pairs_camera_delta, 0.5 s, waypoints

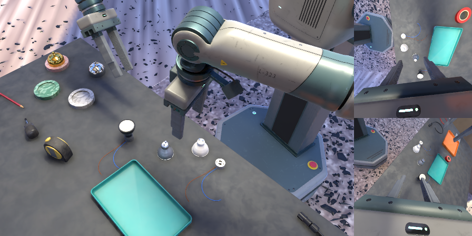R -156 -140 892, 40 87 29, -34 43 -83, 52. L 25 5 711, -4 52 85, -57 69 -45, 74. Camera 763, 0 -65 -76

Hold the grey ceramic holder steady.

R: position x=+6 y=+60 z=+32 rotation rx=-10.6 ry=+34.7 rz=+8.0 | L: position x=-92 y=-14 z=+78 rotation rx=+3.4 ry=+21.2 rz=+32.4
